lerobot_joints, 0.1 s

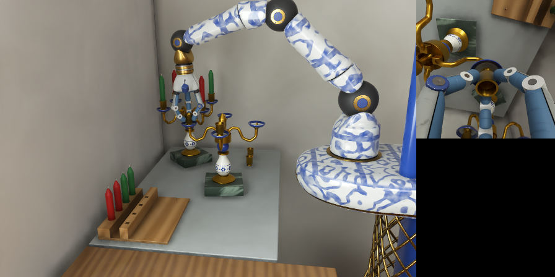R joints -3 37 -14 74 7 72 6, 594 -53 1068, -4 -2 -100, 96 -28 -3, 25, tips 0 -18 146, 18 11 146, -19 11 147. Torso joints 587. Base. Camera 258 1178 1395, 21 -93 -30, -98 -21 -3
{"j1.pos": -3.3, "j2.pos": 37.1, "j3.pos": -13.7, "j4.pos": 73.5, "j5.pos": 7.2, "j6.pos": 72.4, "j7.pos": 6.2, "grip.pos": 18, "thumb_x.pos": 0.0, "thumb_y.pos": -18.5, "thumb_z.pos": 146.0, "index_x.pos": 17.8, "index_y.pos": 11.2, "index_z.pos": 146.3, "middle_x.pos": -19.0, "middle_y.pos": 10.8, "middle_z.pos": 147.1, "t1.pos": 586.8, "forward.pos": 0.0, "left.pos": 0.0, "turn_left.pos": 0.0}

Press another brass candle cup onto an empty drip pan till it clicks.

{"j1.pos": -3.6, "j2.pos": 34.0, "j3.pos": -14.0, "j4.pos": 74.1, "j5.pos": 6.8, "j6.pos": 72.9, "j7.pos": 6.3, "grip.pos": 19, "thumb_x.pos": 0.0, "thumb_y.pos": -18.7, "thumb_z.pos": 145.0, "index_x.pos": 18.8, "index_y.pos": 12.2, "index_z.pos": 145.3, "middle_x.pos": -19.1, "middle_y.pos": 11.3, "middle_z.pos": 145.7, "t1.pos": 586.8, "forward.pos": 0.0, "left.pos": 0.1, "turn_left.pos": 0.0}
